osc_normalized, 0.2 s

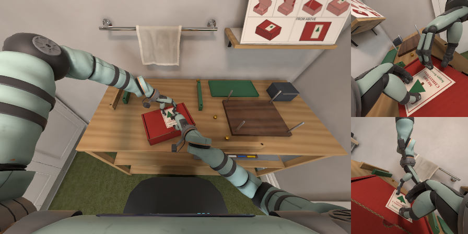R 417 8 105, 44 35 -83, 83 18 52, 24, tips 13 21 104, 18 57 105, 4 56 106. L 489 34 89, -22 -14 -97, -36 93 -5, 34, tips 13 -16 105, 18 -63 105, 4 -63 105. Base. Head 0 50. Camera 108 0 585, 58 0 -82, 0 -100 0

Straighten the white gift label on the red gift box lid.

[0.000, 0.000, 0.000, 0.000, 0.000, 0.000, 0.43, 0.000, 0.000, 0.000, 0.000, 0.000, 0.000, 0.000, 0.000, 0.000, 0.000, 0.000, 0.000, 0.000, 0.000, 0.000, 0.05, 0.000, 0.000, 0.000, 0.000, 0.000, 0.000, 0.000, 0.000, 0.000, 0.000, 0.000, 0.000, 0.000, 0.000]
